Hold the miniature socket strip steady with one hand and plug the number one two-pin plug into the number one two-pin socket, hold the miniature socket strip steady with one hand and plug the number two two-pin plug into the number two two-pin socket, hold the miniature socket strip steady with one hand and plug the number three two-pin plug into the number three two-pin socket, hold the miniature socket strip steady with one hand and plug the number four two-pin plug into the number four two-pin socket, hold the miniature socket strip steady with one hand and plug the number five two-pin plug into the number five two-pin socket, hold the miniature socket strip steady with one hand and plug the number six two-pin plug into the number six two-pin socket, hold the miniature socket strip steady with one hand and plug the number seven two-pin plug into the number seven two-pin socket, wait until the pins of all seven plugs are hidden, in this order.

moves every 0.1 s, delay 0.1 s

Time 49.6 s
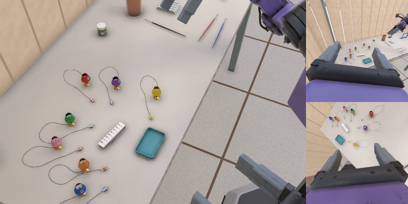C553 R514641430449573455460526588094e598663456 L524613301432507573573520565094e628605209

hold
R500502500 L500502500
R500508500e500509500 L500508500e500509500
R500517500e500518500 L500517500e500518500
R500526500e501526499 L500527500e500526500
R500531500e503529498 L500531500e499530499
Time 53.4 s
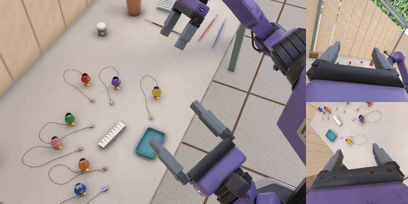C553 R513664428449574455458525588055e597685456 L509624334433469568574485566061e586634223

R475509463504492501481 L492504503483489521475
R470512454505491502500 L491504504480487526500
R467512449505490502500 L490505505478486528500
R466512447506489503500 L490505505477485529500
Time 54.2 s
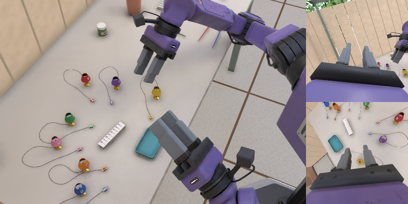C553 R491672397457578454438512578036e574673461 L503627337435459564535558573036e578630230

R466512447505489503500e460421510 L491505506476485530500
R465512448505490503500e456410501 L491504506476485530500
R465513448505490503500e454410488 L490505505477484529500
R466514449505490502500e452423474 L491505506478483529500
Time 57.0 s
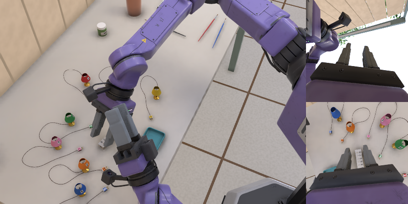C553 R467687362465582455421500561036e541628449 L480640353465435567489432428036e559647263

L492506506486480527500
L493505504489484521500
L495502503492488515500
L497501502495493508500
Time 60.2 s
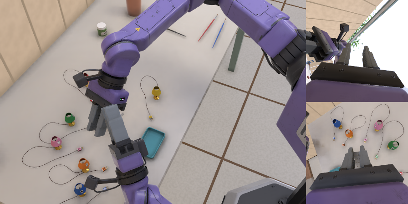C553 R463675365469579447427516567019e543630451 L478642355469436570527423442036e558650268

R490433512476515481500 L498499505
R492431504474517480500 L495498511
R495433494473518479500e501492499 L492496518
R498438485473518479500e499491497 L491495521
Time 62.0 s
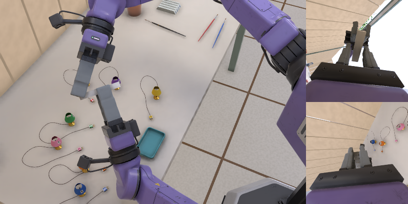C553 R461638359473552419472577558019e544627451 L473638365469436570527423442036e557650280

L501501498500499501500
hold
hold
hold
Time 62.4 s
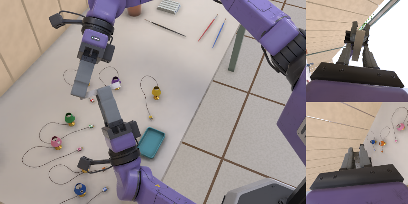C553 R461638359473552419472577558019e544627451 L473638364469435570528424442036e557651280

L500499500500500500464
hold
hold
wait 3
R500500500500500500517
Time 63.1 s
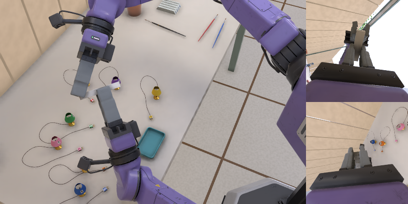C553 R461638359473552419472577558019e544627451 L473638364469436570528424442019e557650280

hold
hold
hold
R501499501
R502497504
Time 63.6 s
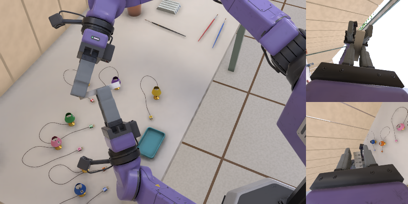C553 R461638359473552419472577558036e544627451 L473638364469435570528424442019e557650280

R503494510501500499500
R505489518502501499500
R504493526504504496500 L501499500501502498500
R501504532509508492500 L503498500504504496500
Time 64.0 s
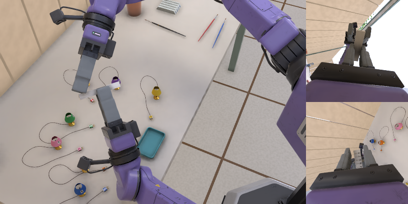C553 R462636363473553420473576559036e546627453 L473638364469435570528424442019e557650280

R496522536514513487500 L505495501508509490500
R491540537520518483500 L507492501513514484500
R488552537523521481500 L509490501517519479500e500502495
R487557537525523479500e490492489 L511488502520521476500
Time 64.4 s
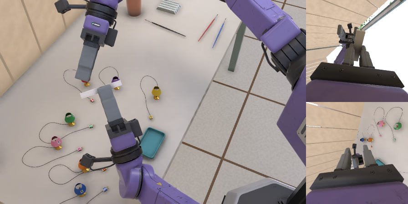C553 R461644375471569434495568573036e547626453 L475636365468433567511427432019e557650279

R487558538525523479500 L511488502522523475500
R488558538525523478500 L511487502523523474500
R489558539525523479500 L511488502523523474500
R490557539526523479500e475492471 L511488502522523474500
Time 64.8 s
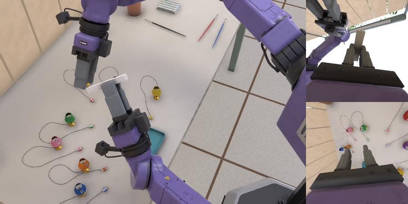C553 R457663388478590464531542586036e541623447 L479632365463427558472450418019e557651276

R491555536525522480500 L511488502522523475500
R493551531522519482500 L510488502522524475500
R494543523516515487500 L510490502522524474500e501502491
R497532515510509492500 L510491502523523474500e501503492
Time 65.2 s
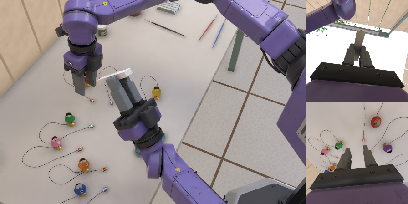C553 R454681400495600493558508581036e533622437 L482628366455426550439485422019e557650274

R499519508506505496500 L509495502524523475500e501504495
L508499502525522476500e501506498
R500503501 L506505501526521476500e501512501
L505508500527520476500e502514500
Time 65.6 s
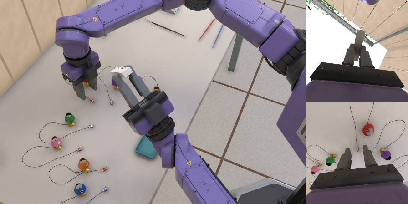C553 R453688403500600500563500578036e531623434 L485627367445428542422526444019e557652272

L504511500527520477500e502516502
L504512500527520477500
L504512501527520477500
L504513501528520476500
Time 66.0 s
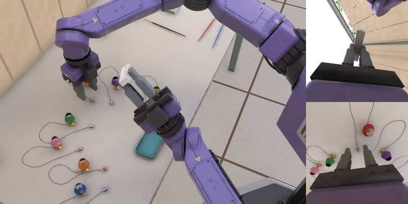C553 R453688403500600501563500578036e530623434 L486631367434433534425562477019e558657273

L504513501528520476500
L504514501528520477500
L503514501528519477500e504514497
L503515501527519477500e505516495
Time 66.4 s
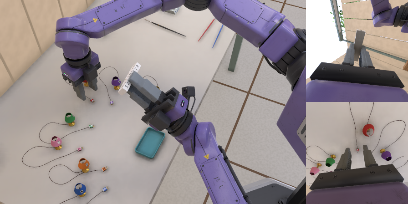C553 R453688403500600500563500578036e530623434 L488635367424442531445582517019e559661272

L502517501527517478500
L501521500527514479500
L500525500527511479500
L499528499526508480500
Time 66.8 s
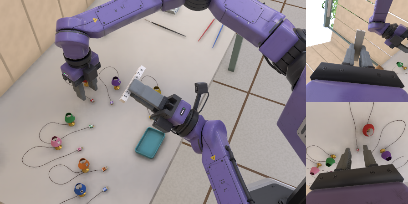C553 R453688403500600501563500578036e530623434 L488641367416454529474581552019e561667272

L499530499526507480500
L498532498526506480500e509524507
L498532498526506480500
L498532499526506480500
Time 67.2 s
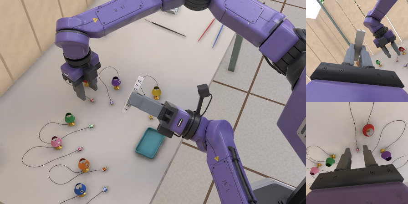C553 R453688403500600500563500578036e530623434 L488652367409467525498565576019e563675274

L498532499526506480500
L498532500526506480500
L499532500526506480500
L499532500525506480500e512519501
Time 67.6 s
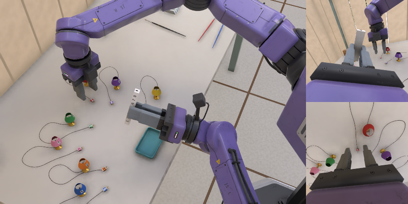C553 R453688403500600500563500578036e530623434 L487663367404482524516537592019e566681275

L499531500525506480500
L500531500524506481500
L500526500521505484500
L500520501516504488500
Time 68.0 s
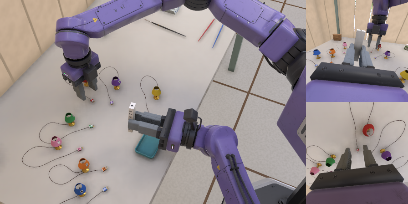C553 R453688403500600500563500578036e530623434 L487674367404498528527504596019e571687274

L500512501511502492500
L500506500
hold
hold
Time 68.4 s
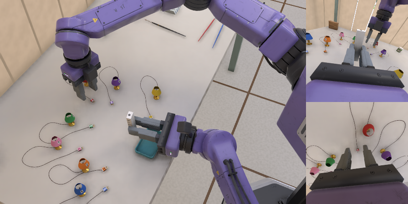C553 R453688403500600500563500578036e530623434 L487678367405503530529489595019e572688274

hold
R500503500500500500484
R500508500
R500514501499500500500
R499517501
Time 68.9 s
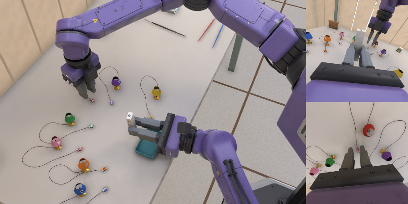C553 R453690403500600500563500578020e530624434 L487678367405503530529489595019e572688274

R499515501
R500512500
R500508500
R500506500
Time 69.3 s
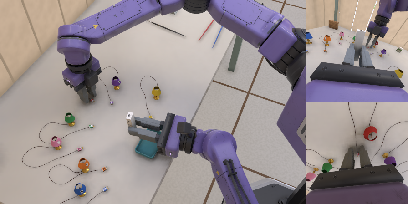C553 R453695403500600500563500578020e530626435 L487678367405503530529489595019e572688274

R500503500
hold
hold
R500501500500499500480
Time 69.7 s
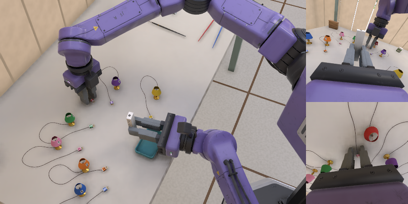C553 R453696403500600500563500578020e530626435 L487678367405503530529489595019e572688274

hold
hold
hold
hold
hold
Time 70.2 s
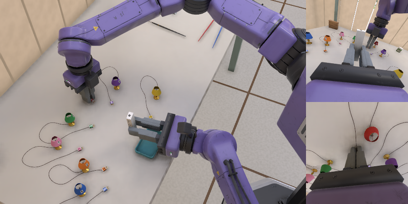C553 R453696403500600500562500578007e530626435 L487678367405503530529489595019e572688274

hold
R500499500
R500495499
R501488499
R504481492500499500500
R509478483501496499500
R515480469502492498500
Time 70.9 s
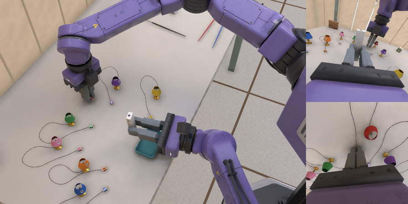C553 R454692402500600500562500579007e530624435 L487678367405503530529489595019e572688274

R522486456503488497500
R527491445504486497500
R530494440504485496500e494486477
R530495440504485496500e492487473
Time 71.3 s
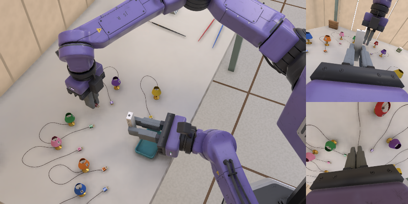C553 R461687387503600504550496586007e529620429 L487678367405503530529489595019e572688274

R530496441503485496500e492488471
R527498449502487497500
R522501464501491498500
R516502477501494499500
